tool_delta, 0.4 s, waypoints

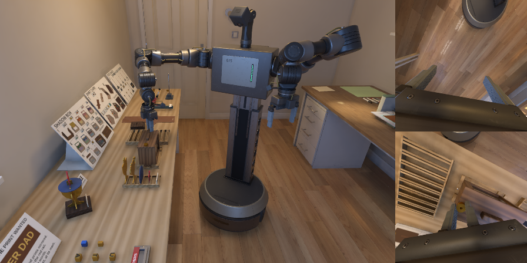R -267 643 1244, 0 100 0, 62 0 -78, 20. L 364 454 950, 1 100 0, 92 0 40, 110. Base. Camera 793, 0 47 88, 100 -1 0

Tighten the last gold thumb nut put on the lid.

R499500500500500414515 L500500500 B500500500
